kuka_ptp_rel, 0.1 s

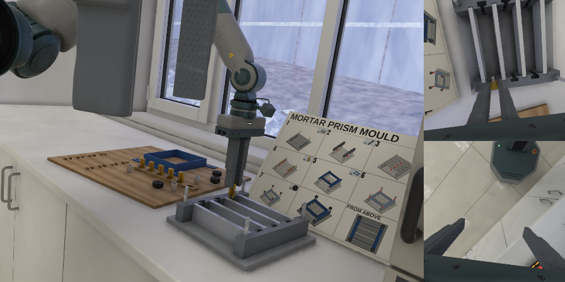R joints 116 38 -85 111 -63 101 -103, 496 -164 347, 0 0 -100, 0 100 0, 128. L joints -29 135 -11 113 -58 38 -19, 467 520 92, 0 0 -100, -57 -82 0, 17. Torso joints 740. Base. Camera 575 -384 361, -19 96 -19, 97 21 13

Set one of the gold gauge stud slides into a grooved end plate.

L: PTP_REL {A1 -0.39, A2 -0.05, A3 0.07, A4 -0.07, A5 -0.18, A6 -0.27, A7 0.12}
L: GRIP(0.0)
